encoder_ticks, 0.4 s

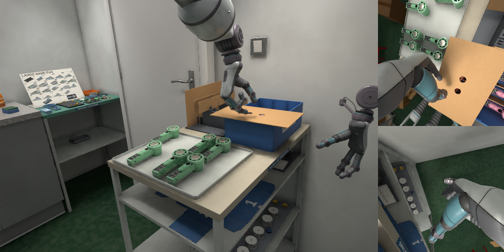R joints -17 13 -5 137 26 -97 142, 302 -120 788, 39 72 -58, -41 -42 -81, 119, tips 21 -14 152, 30 130 154, 6 130 155. L joints 120 38 -126 113 106 -65 132, 534 76 999, -38 -59 -72, -17 -72 68, 18, tips 21 -31 153, 22 -85 155, 9 -54 92. Torso joints 540. Base. Camera -59 763 1237, 78 -54 -33, -58 -81 -7
1853,2197,1986,3609,2345,949,3663,119,21,-14,152,30,130,154,6,130,155,3415,2484,617,3335,3252,1314,3552,18,21,-31,153,22,-85,155,9,-54,92,540,0,0,2048

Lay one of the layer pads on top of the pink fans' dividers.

1853,2197,1986,3609,2346,949,3662,119,21,-14,152,30,130,154,6,130,155,3441,2359,616,3372,3053,1230,3552,18,22,-32,153,22,-85,155,9,-55,92,540,0,0,2048
